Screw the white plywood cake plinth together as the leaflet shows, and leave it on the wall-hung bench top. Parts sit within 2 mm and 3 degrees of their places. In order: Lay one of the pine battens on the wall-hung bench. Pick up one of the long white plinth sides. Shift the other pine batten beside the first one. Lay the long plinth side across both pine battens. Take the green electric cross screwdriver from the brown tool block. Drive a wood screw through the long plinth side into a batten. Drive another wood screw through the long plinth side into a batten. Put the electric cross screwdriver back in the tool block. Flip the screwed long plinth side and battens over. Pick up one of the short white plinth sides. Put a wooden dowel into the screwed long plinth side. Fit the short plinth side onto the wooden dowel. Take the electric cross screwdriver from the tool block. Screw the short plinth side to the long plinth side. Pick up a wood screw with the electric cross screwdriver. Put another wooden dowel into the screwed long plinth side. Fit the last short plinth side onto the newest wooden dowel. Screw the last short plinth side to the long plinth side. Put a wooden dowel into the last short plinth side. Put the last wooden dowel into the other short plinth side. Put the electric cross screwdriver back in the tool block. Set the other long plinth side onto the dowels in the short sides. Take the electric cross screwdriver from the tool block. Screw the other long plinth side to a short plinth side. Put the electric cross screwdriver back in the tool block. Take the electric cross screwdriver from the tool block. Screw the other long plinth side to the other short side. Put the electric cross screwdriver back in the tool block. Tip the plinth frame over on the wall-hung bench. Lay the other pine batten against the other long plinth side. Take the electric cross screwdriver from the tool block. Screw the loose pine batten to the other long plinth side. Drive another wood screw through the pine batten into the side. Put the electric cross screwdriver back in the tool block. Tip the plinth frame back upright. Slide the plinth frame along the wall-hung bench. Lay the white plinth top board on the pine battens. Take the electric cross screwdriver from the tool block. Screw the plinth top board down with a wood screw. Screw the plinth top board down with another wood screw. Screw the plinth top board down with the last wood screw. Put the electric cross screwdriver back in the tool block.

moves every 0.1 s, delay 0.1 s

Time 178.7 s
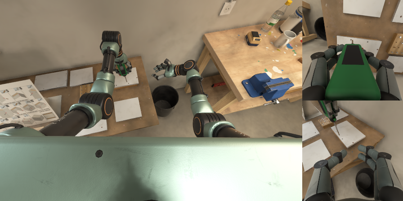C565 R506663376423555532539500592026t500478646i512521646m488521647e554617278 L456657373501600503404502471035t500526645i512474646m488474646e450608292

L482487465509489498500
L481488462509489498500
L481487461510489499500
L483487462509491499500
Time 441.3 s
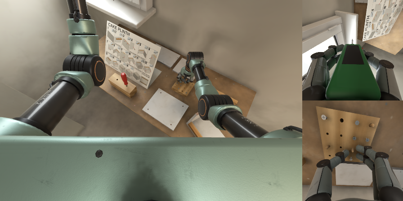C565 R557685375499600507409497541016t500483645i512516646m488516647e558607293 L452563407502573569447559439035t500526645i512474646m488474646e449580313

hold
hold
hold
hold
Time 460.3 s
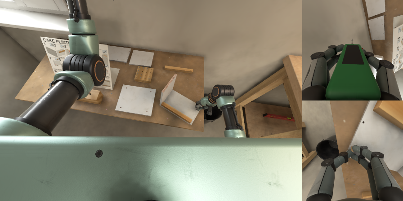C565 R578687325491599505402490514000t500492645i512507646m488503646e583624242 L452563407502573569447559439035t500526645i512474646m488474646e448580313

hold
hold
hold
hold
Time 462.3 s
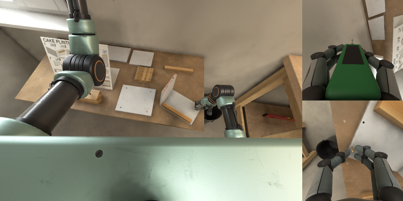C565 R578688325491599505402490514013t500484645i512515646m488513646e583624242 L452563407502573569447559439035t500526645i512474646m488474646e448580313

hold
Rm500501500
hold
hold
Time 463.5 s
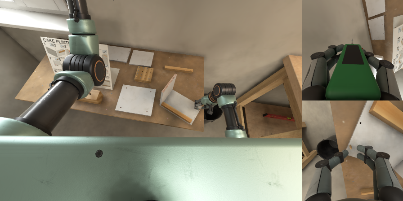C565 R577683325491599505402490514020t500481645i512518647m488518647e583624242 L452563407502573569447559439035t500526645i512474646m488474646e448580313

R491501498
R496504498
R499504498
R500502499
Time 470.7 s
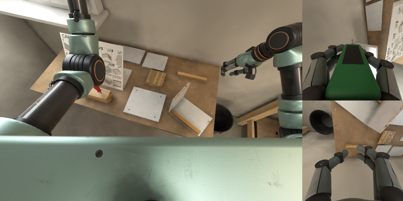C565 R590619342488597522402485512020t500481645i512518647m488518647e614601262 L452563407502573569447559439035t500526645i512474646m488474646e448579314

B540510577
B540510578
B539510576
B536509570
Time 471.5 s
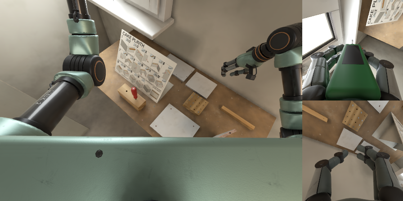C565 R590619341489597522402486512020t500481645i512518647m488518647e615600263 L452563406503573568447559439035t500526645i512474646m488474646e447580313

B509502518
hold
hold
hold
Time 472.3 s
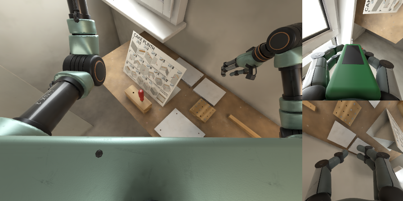C565 R590619342488597522402485512020t500481645i512518647m488518647e615601262 L452563407502573569447559439035t500526645i512474646m488474646e448580314

hold
hold
hold
hold
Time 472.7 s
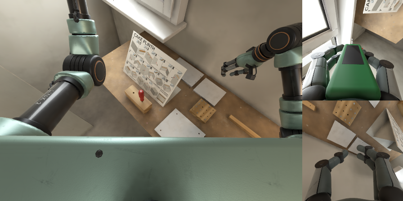C565 R590619342488597522402485512020t500481645i512518647m488518647e615601261 L452563407502573569447559439035t500526645i512474646m488474646e448580313

hold
hold
R501505500500497499500t500492500i500508500m500508500
R503512502499494498500t500484500i500517500m500517500
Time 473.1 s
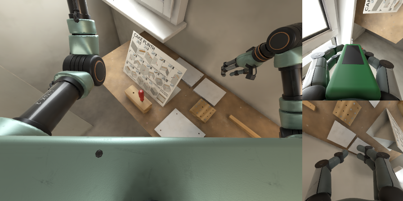C565 R590619342488597522402485512020t500481645i512518647m488518647e615601261 L452563407502573569447559439035t500526645i512474646m488474646e448580313

R504521505498490498500t500477500i500524500m500524500
R505528508498487497500t500474500i500527500m500527500
R507534510498484496500t500472500i500528500m500528500
R508537511497483496500t500472500i500528500m500529500
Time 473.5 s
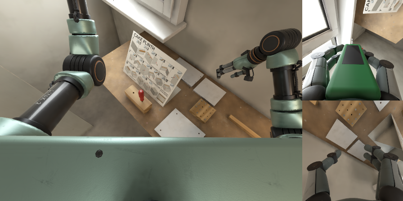C565 R592628345488598518401488499064t500459646i512540647m488540647e610605263 L452563407502573569447559439035t500526645i512474646m488474646e448580313

R508538511497482496500t500473499i500525499m500525499
R508539511498482495500t500475494i500528492m500528492 Lm500537481
R508539511498482495500t500479491i500522490m500522490
R508539510497482495500t500485492i500515492
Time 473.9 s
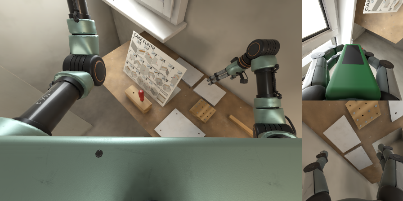C565 R596645350490599511404493474126t500425645i512573646m488573646e601610267 L452563407502573569447559439035t500526645i512474646m488474646e448580313

R508539511497482495500
R508538511498482495500
R507535510498483495500t500500499
R506532509498485496500
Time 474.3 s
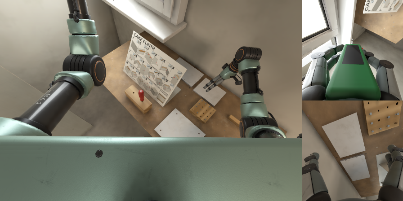C565 R600662355494600504414497449126t500410637i512587638m488587638e593612273 L452563407502573569447559439035t500526645i512474646m488474646e448580313

R505526508499487496500
R504520505500490497500
R503514503500493498500
R502509502500495498500
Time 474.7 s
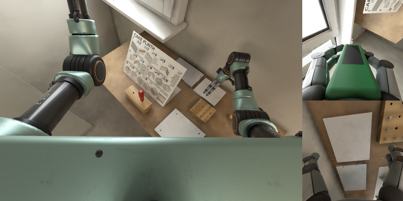C565 R602675358499600500426499432126t500411636i512587638m488588638e587611280 L452563407502573569447559439035t500526645i512474646m488474646e448580313

hold
hold
R500498499500500500500
hold
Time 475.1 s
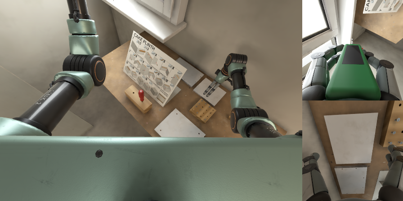C565 R603677359500600500428500430126t500411636i512587638m488588638e587610281 L452563407502573569447559439035t500526645i512474646m488474646e448580313

hold
hold
hold
hold
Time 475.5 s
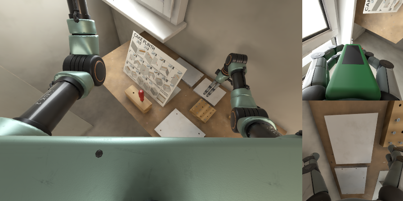C565 R603677359500600500429500430126t500411636i512587638m488588638e587610281 L452563407502573569447559439035t500526645i512474646m488474646e448580313

hold
hold
hold
hold
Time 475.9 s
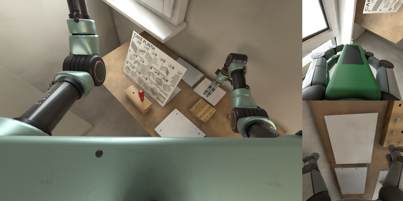C565 R603677359500600500429500430126t500411636i512587638m488588638e587610281 L452563407502573569447559439035t500526645i512474646m488474646e448580313

R499506499
R500514499
R500523499
R500528499500501500500
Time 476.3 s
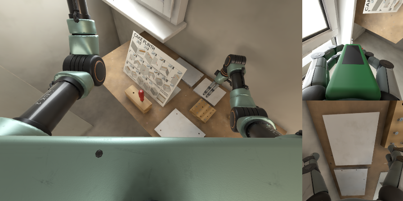C565 R603681359500600500428500430126t500411636i512587638m488588638e585610283 L452563407502573569447559439035t500526645i512474646m488474646e448580313

R499528499
R499522500
R499516499
R499510498
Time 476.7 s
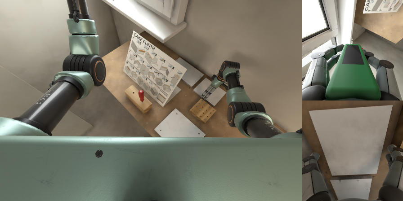C565 R603692360499600499428499431126t500411636i512587638m488588638e583608286 L452563407502573569447559439035t500526645i512474646m488474646e448580313

hold
hold
R500499498i500498501m500499501
Rt500503502i500497502m500497502
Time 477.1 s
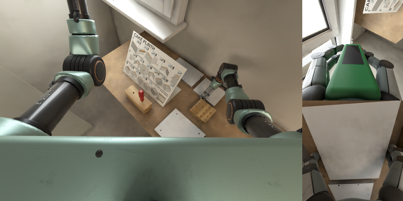C565 R603695360500600500428500431126t500411636i512588638m488588638e583607288 L452563407502573569447559439035t500526645i512474646m488474646e448580313

hold
hold
Rt500503502
Rt500505503i500495503m500496502
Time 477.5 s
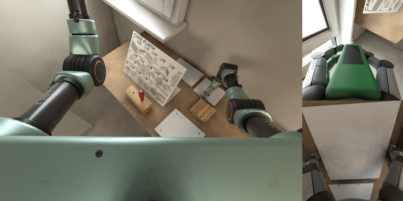C565 R603695360500600500428500431126t500412637i512586639m488586639e583606288 L452563407502573569447559439035t500526645i512474646m488474646e449580313

Rt500518508i500484507m500485506
Rt500536511i500470510m500471510
Rt500548510i500460510m500462510
R500501497t500546509
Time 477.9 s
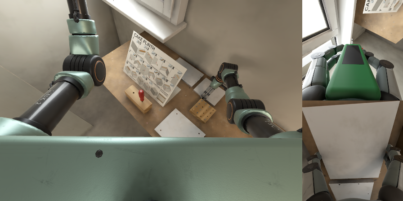C565 R603694360500600500428500431126t500418640i512581642m488581641e583606288 L452563407502573569447559439035t500526645i512474646m488474646e449580313

Rt500547509i500463509m500464509
hold
R499501497i500462509
hold
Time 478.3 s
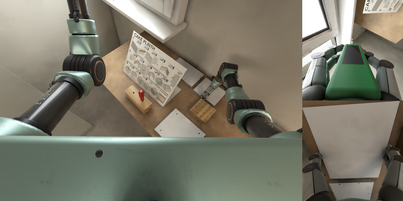C565 R603694360500600500428500431126t500419642i512581642m488580641e583607288 L452563407503573569447559439035t500526645i512474646m488474646e449580313

hold
hold
hold
hold
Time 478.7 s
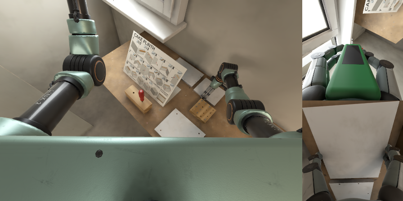C565 R603694360500600500428500431126t500419641i512580642m488580642e583607288 L452563407502573569447559439035t500526645i512474646m488474646e449580313

R500501497
hold
hold
hold
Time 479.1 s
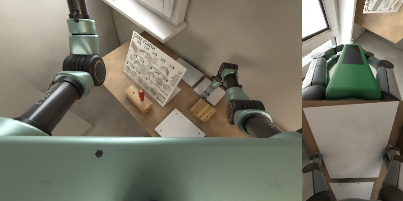C565 R603694360500600501428501431126t500419641i512580642m488580642e583607288 L452563407502573569447559439035t500526645i512474646m488474646e449580314

hold
hold
hold
R499493497
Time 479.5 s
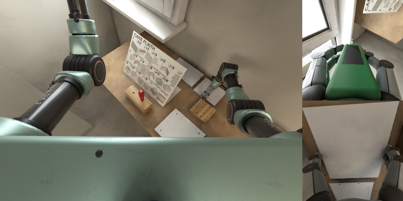C565 R603694360500600500428500431126t500419641i512580642m488580642e583607288 L452563407502573569447559439035t500526645i512474646m488474646e449580313

R499486497
R500478498
R500475498
R499477498
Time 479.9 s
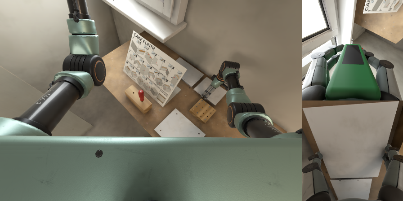C565 R603690359500600500428500431126t500419641i512580642m488580642e584609284 L452563407502573568447559439035t500526645i512474646m488474646e448580313

R499484498
R500491499
hold
hold
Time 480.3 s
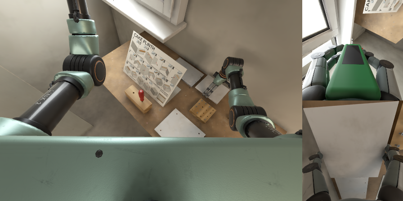C565 R603683359500600500428500431126t500419641i512580642m488579642e585610283 L452563407502573569447559439035t500526645i512474646m488474646e448580313

R499498499
hold
hold
hold
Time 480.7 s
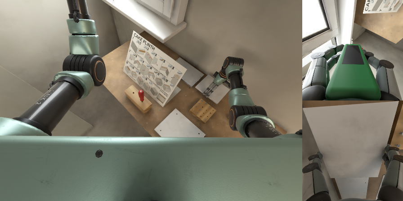C565 R603683359500600500428500431126t500418641i512579642m488579642e585610283 L452563407502573569447559439035t500526645i512474646m488474646e448580313

hold
Rt500544508i500465508m500467508
Rt500546508i500464508m500466508
hold
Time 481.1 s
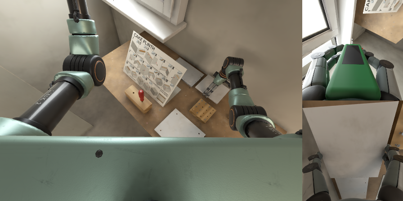C565 R603683360500600500428500431126t500418641i512579642m488579642e585610283 L452563407502573569447559439035t500526645i512474646m488474646e448580313

hold
hold
hold
hold
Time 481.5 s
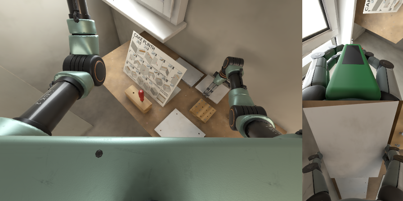C565 R603683360500600500428500431126t500419641i512580642m488579642e585610283 L452563407502573569447559439035t500526645i512474646m488474646e448580313

hold
hold
hold
hold
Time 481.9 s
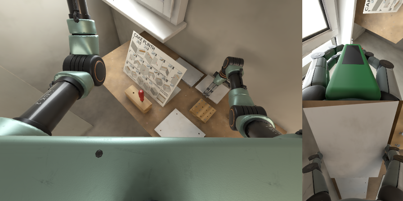C565 R603683360500600500428500431126t500419641i512580642m488580642e585610283 L452563407502573569447559439035t500526645i512474646m488474646e448580313

hold
hold
hold
hold
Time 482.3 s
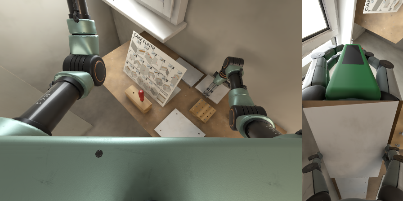C565 R603683360500600500428500431126t500419641i512580642m488579642e585610283 L452563407502573569447559439035t500526645i512474646m488474646e448580313

hold
R497494497502502501500 L499498495
R494489495503505503500 L499498491501501500500
R491484492504508505500 L500499487503502499500
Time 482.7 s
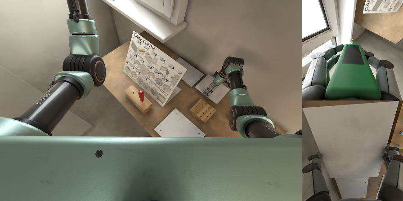C565 R603683359499600501427500431126t500419641i512580642m488579642e585610282 L452563406502573569447559439035t500526645i512474646m488474646e448580313

R487480490506510506500 L500499484503503499500
R484477488507512508500 L500500481503503500500
R482474487506513509500 L500499480504503500500
R481473487506513510500 L501500480504503499500
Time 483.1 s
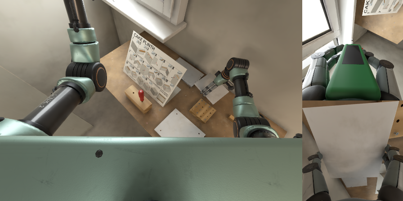C565 R597676356491599509418498443126t500419641i512580642m488579642e590614271 L452563401505570572445562444035t500526645i512474646m488474646e448586310

R481473487506514512500 L500500480504503500500
R481472487505513513500 L500500480504503500500
R480471487505512513500t500547508i500463509m500465509 L500500480504504500500
R480470487504512513500 L500500479504504500500
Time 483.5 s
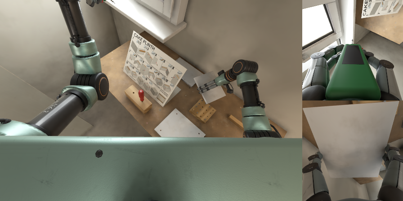C565 R589665352479596520409488459126t500419641i512580642m488579642e597615260 L453564393509565576443566451035t500526645i512474646m488474646e448593306

R479470486503512514500 L500500479504503500500
R479470486503511515500 L500499480504503500500
R478469486502510516500 L501500480504504500500
R478469486501508516500 L501500480504504501500
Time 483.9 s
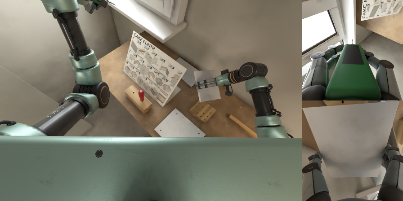C565 R580652347465588531407472475126t500419641i512580642m488579642e606612250 L454564385513560579441569458035t500526645i512474646m488474646e448599301

R478468485500508517500 L500500481504503501500
R477468485498507517500 L500500481504503501500
R477467485497506517500 L500500480505503501500
R477467486496505517500 L500500480505504501500
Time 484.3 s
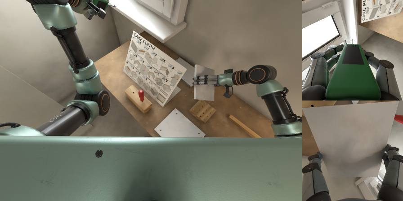C565 R570639341449578535415450487126t500418641i512579643m488579642e616604243 L454565378516555582438570466035t500526645i512474646m488474646e447605296

R476466485495504518500 L500500480504504501500
R476466485494502517500 L499500480504503501500
R477466486493501517500 L500500480504504501500
R477467486491500516500 L500500482504504502500
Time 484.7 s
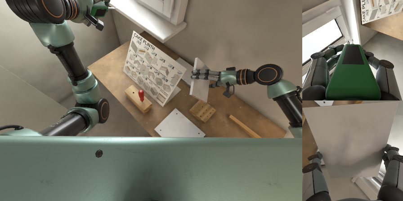C565 R559623335431564533431427497126t500418641i512579643m488579642e625593240 L455566369520548585435571475035t500526645i512474646m488474646e445611289

R476467486490499515500 L500500483504503502500
R477468486489498514500 L500500486503502501500
R477468486488497514500 L500499488502502501500
R478469487488496512500 L499499491501502501500
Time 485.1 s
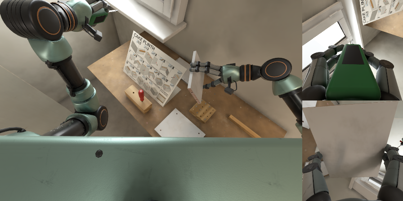C565 R550611330419553524447416508126t500418641i512579643m488579642e626592242 L455566363523545587432571481035t500526645i512474646m488474646e444614285

R477469488487495511500 L499499494501501500500
R479472489487495510500
R481475489488495508500 L499499498
R486480491490496506500t500548508m500467508
